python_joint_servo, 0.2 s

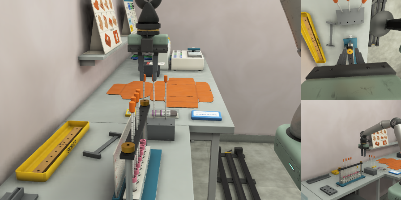R joints 11 19 16 95 -5 66 -84, 542 17 239, 0 1 -100, -100 0 0, 26. Torso joints 533. Camera 451 895 442, 9 -95 -30, -100 -9 0
arm.servo_j([0.199, 0.333, 0.288, 1.660, -0.090, 1.160, -1.465])
arm.gripper.move(0.026)
torso.move(0.533)

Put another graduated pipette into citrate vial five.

arm.servo_j([0.279, 0.326, 0.263, 1.668, -0.081, 1.159, -1.571])
